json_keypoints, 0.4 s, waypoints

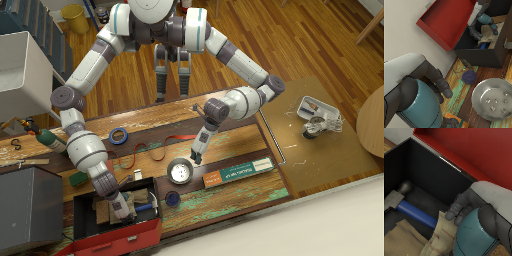R 940 -90 66, -17 -6 -98, 93 33 -18, 70, tips 21 13 153, 30 103 154, 6 103 154. L 684 254 241, 6 3 -100, -94 34 -5, 39, tips 21 -28 153, 30 -88 154, 6 -88 155. Base. Camera 1024 243 1192, -44 -4 -90, -9 100 0
{"right": {"points": [960.2, -83.0, 183.7, 898.5, -105.3, 73.6, 981.8, -75.4, 57.7], "thumb": [21.1, 12.8, 152.7], "index": [29.8, 103.3, 154.3], "middle": [5.7, 103.0, 154.4]}, "left": {"points": [676.3, 251.2, 360.8, 655.8, 264.4, 239.6, 711.4, 244.1, 242.5], "thumb": [20.9, -28.3, 153.0], "index": [29.7, -88.2, 154.4], "middle": [6.0, -87.9, 154.6]}, "base": [0.0, 0.0, 0.000]}

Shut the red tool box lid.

{"right": {"points": [900.4, -118.5, 322.9, 873.7, -128.3, 197.8, 958.2, -98.4, 210.1], "thumb": [21.4, 13.2, 152.7], "index": [29.7, 102.8, 154.3], "middle": [5.8, 103.1, 154.4]}, "left": {"points": [676.4, 251.3, 360.7, 655.9, 264.4, 239.5, 711.4, 244.1, 242.4], "thumb": [21.1, -28.1, 153.1]}}
